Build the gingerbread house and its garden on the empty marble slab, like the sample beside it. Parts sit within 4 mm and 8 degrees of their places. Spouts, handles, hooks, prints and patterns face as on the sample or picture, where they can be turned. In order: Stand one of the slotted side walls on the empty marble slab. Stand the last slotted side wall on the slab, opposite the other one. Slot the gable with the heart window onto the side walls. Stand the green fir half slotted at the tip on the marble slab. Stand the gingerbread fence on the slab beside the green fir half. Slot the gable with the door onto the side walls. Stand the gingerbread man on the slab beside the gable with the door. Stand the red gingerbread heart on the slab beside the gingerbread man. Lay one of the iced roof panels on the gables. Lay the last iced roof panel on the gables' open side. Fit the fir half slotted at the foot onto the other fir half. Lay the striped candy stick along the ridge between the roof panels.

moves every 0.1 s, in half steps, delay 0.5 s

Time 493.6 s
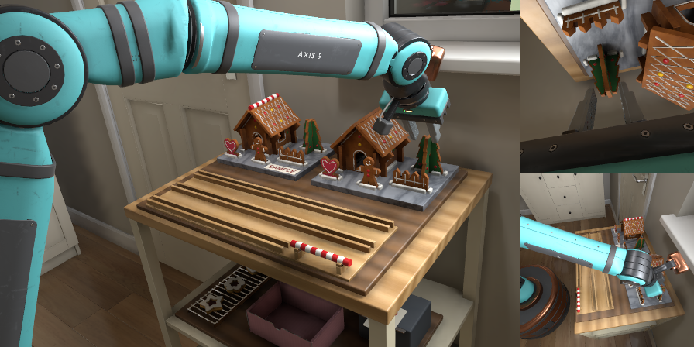C525 R570593467536583543423500564032

R438498440498544503500
R438498440498544503500
R438498440496544505500
R438498440496544505500
R439498441498544506500
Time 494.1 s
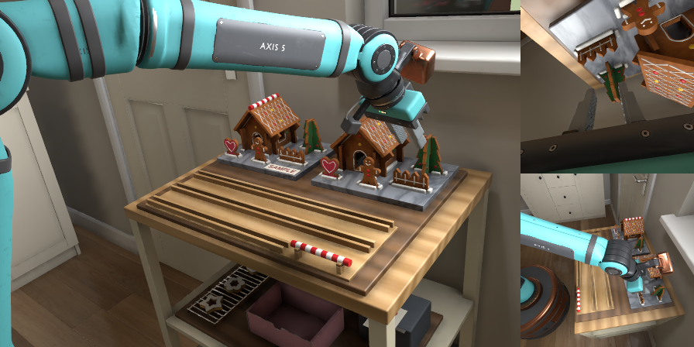C525 R560592458544584532443499582032

R437498441499544504500
R437498441499544504500
R435498440499544504500
R435498440499544504500
R437500441499544504500
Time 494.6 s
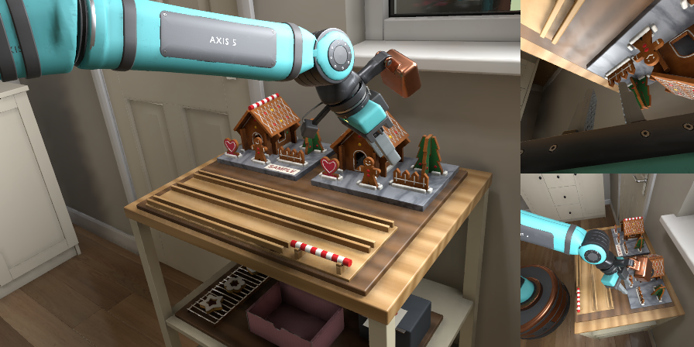C525 R545592444549586513475500597032

R435504440501544506500
R435514443501544506500
R434524442501542506500
R435540443501542506500
R437546444501542506500
